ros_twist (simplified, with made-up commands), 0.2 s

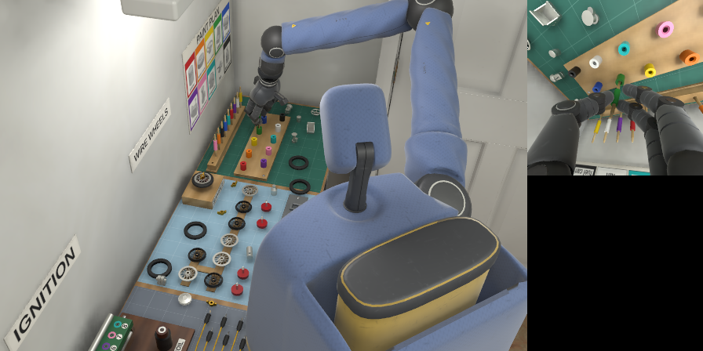R 888 -251 87, 34 -5 -94, -29 94 -16, 8, tips 0 -14 176, 15 21 178, -15 13 178. Base. Camera -551 519 1249, 66 -36 -66, -47 -88 1

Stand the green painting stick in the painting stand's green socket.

twist: {linear: {x: -0.001, y: 0.001, z: -0.010}, angular: {x: 0.00, y: 0.00, z: 0.00}}
gripper: {position: 0.000}
thumb: {thumb_x: 0.000, thumb_y: 0.000, thumb_z: 0.000}
index: {index_x: 0.000, index_y: 0.000, index_z: 0.000}
middle: {middle_x: 0.000, middle_y: 0.000, middle_z: 0.000}
cmd_vel: {linear: {x: 0.000, y: 0.000}, angular: {z: 0.00}}
